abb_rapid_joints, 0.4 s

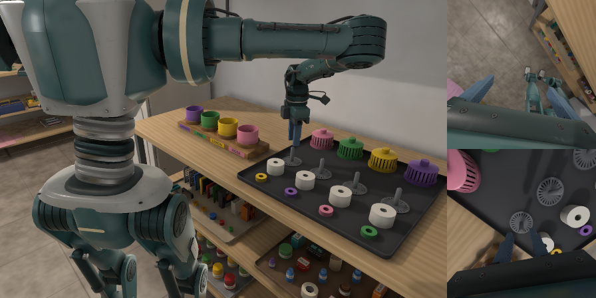R joints 78 91 -103 112 -101 67 -83, 323 -451 89, 0 -1 -100, -96 -28 1, 34. L joints -21 116 22 137 -74 72 -126, 302 284 257, 0 0 -100, 0 -100 0, 110. Torso joints 471. Base. Camera -576 -379 502, 88 16 -45, 16 -99 -2
T_ROB_R: MoveAbsJ [77.9,90.8,-103.1,112.1,-100.6,67.2,-82.8], vmax, fine, tool0;
T_ROB_R: g_MoveTo 34.1;
T_ROB_L: MoveAbsJ [-20.5,115.8,21.6,137.0,-73.7,71.9,-126.2], vmax, fine, tool0;
T_ROB_L: g_MoveTo 110.0;
Set_torso [471.3];
Set_base [0.0,0.0,0.0];

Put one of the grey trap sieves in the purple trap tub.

T_ROB_R: MoveAbsJ [76.1,89.3,-104.2,110.4,-101.1,64.4,-82.6], vmax, fine, tool0;
T_ROB_L: MoveAbsJ [-20.6,115.9,21.6,136.9,-73.7,71.9,-126.2], vmax, fine, tool0;
Set_base [-0.1,0.0,0.0];
